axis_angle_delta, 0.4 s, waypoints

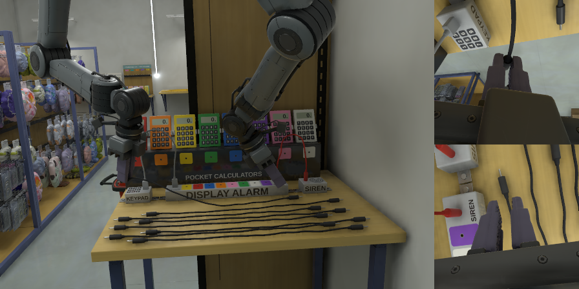R 436 -104 863, 46 -27 -84, -60 -80 -7, 16. L 96 140 902, -3 31 -95, -91 -41 -10, 10. Base. Camera -306 -734 1185, 62 75 -22, 76 -65 -4

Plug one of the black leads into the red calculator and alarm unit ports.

right position: 3.0 -1.5 -3.6; rotation: -0.72 -0.57 0.40 14.4
left position: 0.0 0.0 0.0; gripper: 0.0
base: 0.0 0.0 0.0
